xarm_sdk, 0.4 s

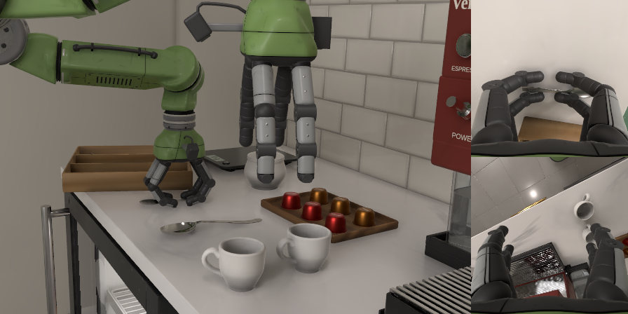R 526 -400 212, 0 0 -100, 39 92 0, 126, tips 18 -74 147, 18 74 147, -18 74 147, -18 -74 147. L 621 63 -3, 0 0 -100, -99 14 0, 16, tips 18 16 131, 18 -16 131, -18 -15 130, -18 16 130. Camera 219 -867 340, 48 85 -24, 87 -48 2
right.set_servo_cartesian([525.5, -399.6, 212.2, 179.9, 0.1, 156.9])
right.set_gripper_position(850)
right.move_thumb(18.4, -73.8, 146.7)
right.move_index(18.4, 73.6, 146.7)
right.move_middle(-18.4, 73.6, 146.7)
right.move_ring(-18.4, -73.7, 146.7)
left.set_servo_cartesian([621.3, 63.0, -2.6, 179.9, -0.1, -98.0])
left.set_gripper_position(105)
left.move_thumb(18.4, 15.8, 130.6)
left.move_index(18.4, -15.8, 130.5)
left.move_middle(-18.4, -15.5, 130.3)
left.move_ring(-18.4, 15.7, 130.4)

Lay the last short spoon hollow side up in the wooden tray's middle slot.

right.set_servo_cartesian([525.7, -399.7, 212.1, 179.9, 0.1, 156.9])
left.set_servo_cartesian([621.4, 59.4, 16.8, 179.9, -0.2, -89.9])
left.set_gripper_position(109)
left.move_thumb(18.4, 16.0, 130.9)
left.move_index(18.4, -16.0, 130.9)
left.move_middle(-18.4, -15.1, 130.5)
left.move_ring(-18.4, 15.3, 130.5)
